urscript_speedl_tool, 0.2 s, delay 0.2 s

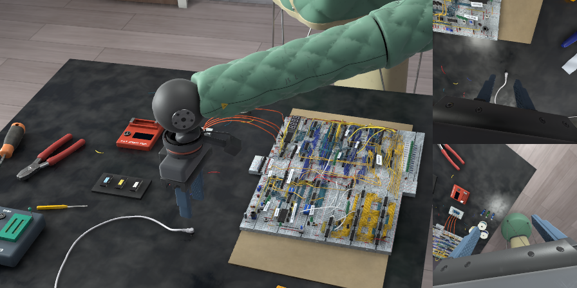R -274 592 1559, 0 100 0, -45 0 89, 110. L -111 838 973, 0 100 0, -40 0 -92, 40. Camera 919, -5 59 81, 100 8 0

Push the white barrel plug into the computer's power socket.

speedl(in_tool([0.000, 0.000, 0.000, 0.00, 0.00, 0.00]), a=5) # right
rq_move(0) # right
speedl(in_tool([-0.004, 0.007, 0.015, 0.00, 0.00, 0.00]), a=5) # left
rq_move(162) # left
